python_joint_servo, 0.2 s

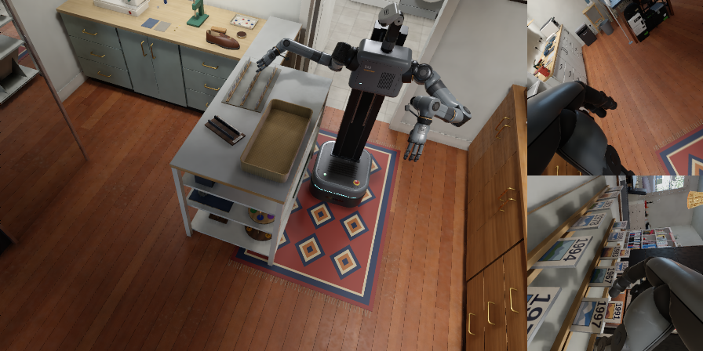R joints -45 4 84 106 85 -57 -98, -69 -730 72, 2 -71 -71, 99 -10 12, 36, tips 16 11 123, 27 82 125, 6 44 75, -13 40 67. L joints 45 60 -23 124 54 -96 52, 570 207 300, 0 0 -100, -100 0 0, 96, tips 17 13 122, 29 -106 123, 6 -107 125, -18 -107 121. Torso joints 654. Base. Camera 1910 -186 1583, -59 -13 -79, -29 96 6
right.servo_j([-0.790, 0.062, 1.465, 1.853, 1.480, -1.003, -1.706])
right.gripper.move(0.036)
right.move_thumb(0.016, 0.011, 0.123)
right.move_index(0.027, 0.082, 0.125)
right.move_middle(0.006, 0.044, 0.075)
right.move_ring(-0.013, 0.040, 0.067)
left.servo_j([0.778, 1.050, -0.406, 2.158, 0.946, -1.681, 0.915])
left.gripper.move(0.096)
left.move_thumb(0.017, 0.013, 0.122)
left.move_index(0.029, -0.106, 0.123)
left.move_middle(0.006, -0.107, 0.125)
left.move_ring(-0.018, -0.107, 0.121)
torso.move(0.654)
base.move(0.000, 0.000, 0.000)

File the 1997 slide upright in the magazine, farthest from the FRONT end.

right.servo_j([-0.778, 0.058, 1.457, 1.834, 1.480, -0.994, -1.732])
right.move_index(0.026, 0.082, 0.125)
right.move_middle(0.006, 0.044, 0.076)
